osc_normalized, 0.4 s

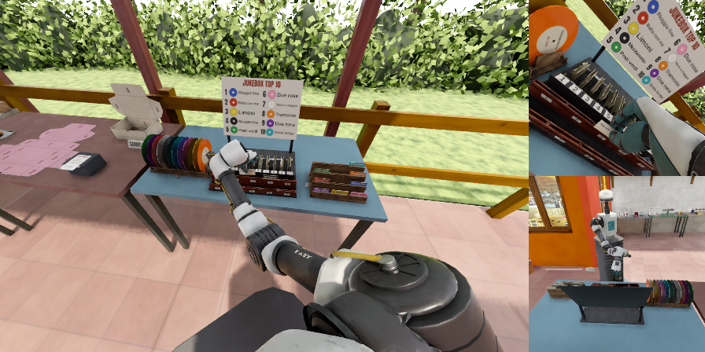R 619 -292 134, -1 -14 -99, 80 -60 8, 0, tips 16 41 124, 24 54 125, 7 53 125, -10 42 56, -22 42 51. Base. Head -32 43. Camera 78 -46 680, 60 -38 -70, -52 -85 2

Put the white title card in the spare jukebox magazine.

[0.116, 0.308, -0.270, -0.015, 0.011, 0.007, 1.00, 0.000, 0.000, 0.000, 0.000, 0.000, 0.000, 0.000, 0.000, 0.000, 0.000, 0.000, 0.000, 0.000, 0.000, 0.000, 0.000, 0.000, 0.000, 0.000, 0.000]
